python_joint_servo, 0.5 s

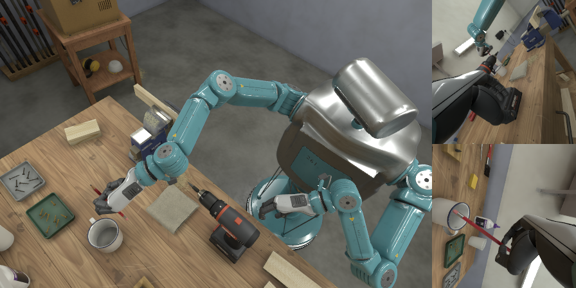R joints 131 33 -122 62 53 -49 9, 779 -401 226, 38 -77 -51, 92 39 9, 0, tips 17 36 106, 19 54 108, 6 45 65. L joints 74 12 -48 128 40 -96 33, 459 -40 124, 25 -17 -95, -64 71 -29, 36, tips 15 -21 124, 21 -72 126, 4 -72 125. Torso joints 200. Camera 819 -32 886, -47 -32 -82, -66 75 8
right.servo_j([2.283, 0.571, -2.126, 1.088, 0.932, -0.851, 0.149])
right.gripper.move(0.000)
right.move_thumb(0.017, 0.036, 0.106)
right.move_index(0.019, 0.054, 0.108)
right.move_middle(0.006, 0.045, 0.065)
left.servo_j([1.287, 0.203, -0.834, 2.229, 0.705, -1.680, 0.578])
left.gripper.move(0.036)
left.move_thumb(0.015, -0.021, 0.124)
left.move_index(0.021, -0.072, 0.126)
left.move_middle(0.004, -0.072, 0.125)
torso.move(0.200)

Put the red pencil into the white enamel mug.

right.servo_j([2.074, 0.439, -2.121, 0.614, 0.958, -0.439, -0.188])
right.move_thumb(0.018, 0.038, 0.104)
right.move_index(0.019, 0.051, 0.106)
left.servo_j([1.287, 0.203, -0.834, 2.231, 0.705, -1.681, 0.579])
